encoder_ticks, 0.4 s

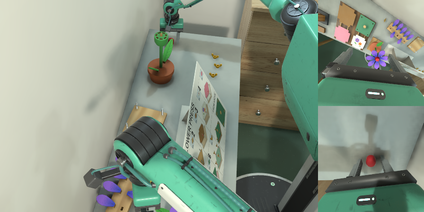R joints 59 83 -103 64 -72 50 74, 382 -787 19, 0 -1 -100, 99 -15 0, 56. L joints 114 44 -98 94 108 -97 50, 600 241 463, 0 0 -100, 0 -100 0, 110. Torso joints 720. Base. Camera 614 553 1143, -8 -63 -77, -99 13 0
2722,2995,881,2781,1223,2612,2888,56,3341,2547,937,3120,3272,939,2622,110,720,0,0,2048

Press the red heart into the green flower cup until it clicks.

2722,2993,882,2778,1226,2614,2885,0,3341,2547,937,3120,3272,939,2622,110,720,0,0,2048
